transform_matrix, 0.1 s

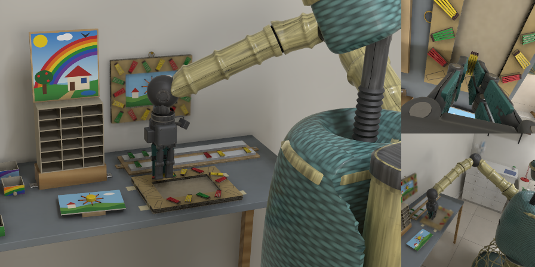R 753 42 844, -1 0 -100, -99 13 1, 14. Base. Camera -745 789 1641, 80 -46 -38, -49 -87 4
matrix: -0.126 -0.992 -0.006 0.753 -0.992 0.126 -0.003 0.042 0.004 0.006 -1.000 0.844; gripper: 0.014
base: 0.000 0.000 0.000

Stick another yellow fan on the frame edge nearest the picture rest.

matrix: -0.389 -0.921 -0.006 0.726 -0.921 0.389 -0.002 0.084 0.005 0.005 -1.000 0.840; gripper: 0.009
